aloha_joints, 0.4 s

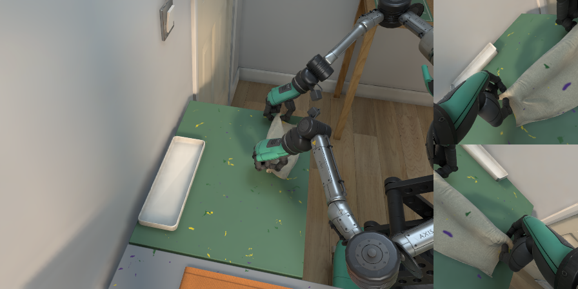R joints 119 60 -118 119 -125 51 -116, 542 -178 18, 0 0 -100, 98 18 0, 0, tips 17 34 106, 20 49 107, 7 44 64, -10 40 58, -22 41 52. L joints 77 35 -71 112 38 -82 61, 541 38 17, -1 0 -100, -99 16 1, 0, tips 17 -37 105, 20 -52 107, 6 -44 65, -10 -41 58, -22 -40 53. Torso joints 152. Base. Camera 521 812 834, 15 -71 -69, -97 -23 2
[1.337, 0.618, -1.242, 1.952, 0.666, -1.429, 1.068, 0.00, 0.017, -0.037, 0.105, 0.020, -0.052, 0.107, 0.006, -0.044, 0.065, -0.010, -0.041, 0.058, -0.022, -0.040, 0.053, 2.082, 1.043, -2.062, 2.077, -2.184, 0.896, -2.022, 0.00, 0.017, 0.034, 0.106, 0.020, 0.049, 0.107, 0.007, 0.044, 0.064, -0.010, 0.040, 0.058, -0.022, 0.041, 0.052, 0.152, 0.000, 0.000, 0.000]

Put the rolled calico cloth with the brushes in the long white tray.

[1.410, 0.603, -1.214, 1.943, 0.741, -1.479, 1.049, 0.00, 0.019, -0.048, 0.099, 0.021, -0.041, 0.100, 0.006, -0.045, 0.063, -0.010, -0.042, 0.056, -0.022, -0.041, 0.051, 2.144, 1.046, -2.020, 2.075, -2.073, 0.946, -2.090, 0.00, 0.019, 0.043, 0.100, 0.023, 0.037, 0.098, 0.007, 0.045, 0.063, -0.010, 0.043, 0.056, -0.022, 0.041, 0.051, 0.151, 0.000, 0.000, 0.000]
